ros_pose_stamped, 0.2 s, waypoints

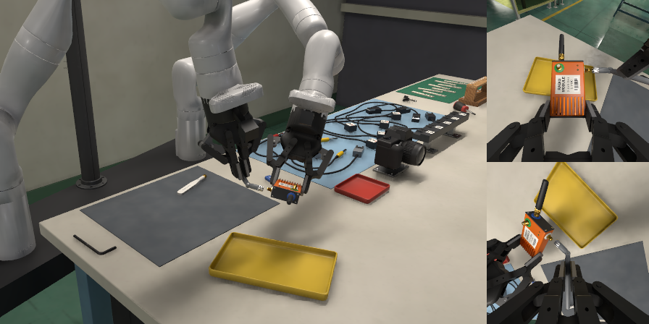R 556 -159 164, 15 18 -97, -52 -82 -24, 7. L 619 -73 116, 13 -73 -67, -93 -32 16, 49. Camera 973 -827 520, -48 78 -41, 85 53 2
right_pose: {position: {x: 0.5562, y: -0.1588, z: 0.1644}, orientation: {x: -0.953, y: 0.278, z: -0.048, w: 0.111}}
right_gripper: {position: 0.0071}
left_pose: {position: {x: 0.6188, y: -0.0728, z: 0.1158}, orientation: {x: 0.761, y: -0.505, z: 0.283, w: 0.293}}
left_gripper: {position: 0.0491}

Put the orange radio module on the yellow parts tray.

right_pose: {position: {x: 0.5596, y: -0.1562, z: 0.1660}, orientation: {x: -0.953, y: 0.277, z: -0.054, w: 0.113}}
right_gripper: {position: 0.0001}
left_pose: {position: {x: 0.6187, y: -0.0726, z: 0.1160}, orientation: {x: 0.760, y: -0.505, z: 0.284, w: 0.294}}
left_gripper: {position: 0.0396}
